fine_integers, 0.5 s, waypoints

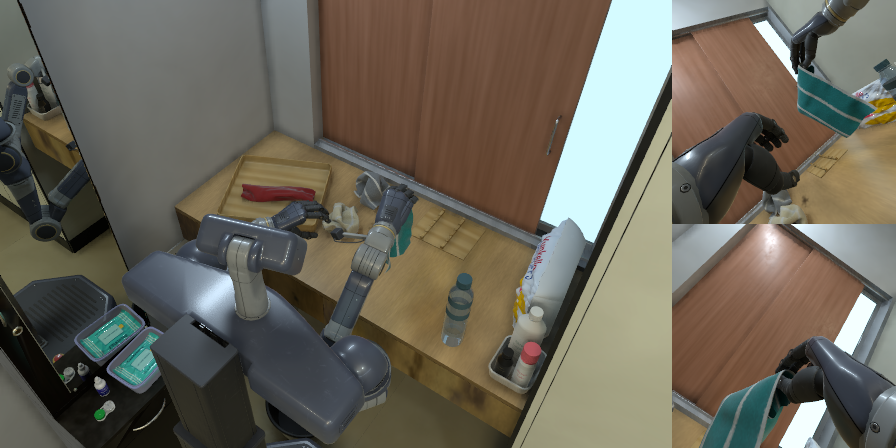R 565 7 1181, 83 19 -53, 52 11 85, 0, tips 17 46 122, 22 59 126, 4 56 125, -13 51 122, -28 54 109. L 477 199 1034, 67 -41 -62, -53 32 -78, 46, tips 15 -16 125, 21 -77 125, 4 -77 125, -13 -77 122, -27 -79 109. Base. Camera -410 -548 2235, 55 43 -72, 60 -80 -1
56504,702,118148,14510,18062,10063,0,1671,4627,12158,2190,5872,12551,438,5578,12478,-1267,5144,12173,-2759,5407,10904,47721,19943,103394,-12217,21850,-10596,4555,1488,-1636,12454,2089,-7673,12534,400,-7708,12535,-1267,-7745,12169,-2738,-7912,10932,0,0,0

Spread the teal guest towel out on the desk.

56492,655,118195,14510,18049,10081,0,1779,6219,11348,2040,4417,11968,418,5047,12250,-1268,5138,12174,-2752,5403,10906,47743,19952,103396,-12215,21857,-10598,4583,1502,-1645,12456,2109,-7697,12493,404,-7714,12532,-1262,-7742,12201,-2744,-7927,10931,-10,18,0
